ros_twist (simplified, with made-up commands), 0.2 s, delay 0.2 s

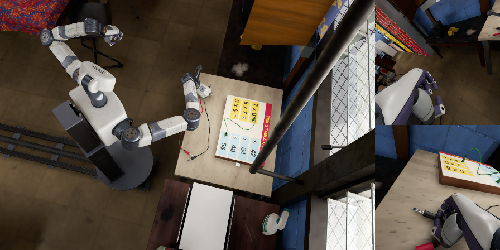R 686 -130 -5, 32 11 -94, 32 -95 -1, 0, tips 18 37 105, 19 54 107, 6 43 71, -10 40 63, -21 39 57. L 348 350 292, 0 0 -100, -99 -10 0, 7, tips 17 -31 106, 18 -63 108, 6 -43 74, -10 -41 66, -22 -39 60. Base. Camera -61 -777 1682, 27 29 -92, 78 -63 3

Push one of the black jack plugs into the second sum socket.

right_twist: {linear: {x: -0.001, y: 0.000, z: 0.046}, angular: {x: 0.00, y: 0.00, z: 0.00}}
right_gripper: {position: 0.000}
right_thumb: {thumb_x: 0.000, thumb_y: 0.000, thumb_z: 0.000}
right_index: {index_x: 0.000, index_y: 0.000, index_z: 0.000}
right_middle: {middle_x: 0.000, middle_y: 0.001, middle_z: -0.014}
right_ring: {ring_x: 0.000, ring_y: 0.000, ring_z: -0.009}
right_little: {little_x: -0.002, little_y: -0.002, little_z: -0.005}
left_twist: {linear: {x: 0.000, y: 0.000, z: 0.000}, angular: {x: 0.00, y: 0.00, z: 0.00}}
left_gripper: {position: 0.007}
left_thumb: {thumb_x: 0.000, thumb_y: 0.000, thumb_z: 0.000}
left_index: {index_x: 0.000, index_y: 0.000, index_z: 0.000}
left_middle: {middle_x: 0.000, middle_y: 0.000, middle_z: 0.000}
left_ring: {ring_x: 0.000, ring_y: 0.000, ring_z: 0.000}
left_little: {little_x: 0.000, little_y: 0.000, little_z: 0.000}
cmd_vel: {linear: {x: 0.000, y: 0.000}, angular: {z: 0.00}}
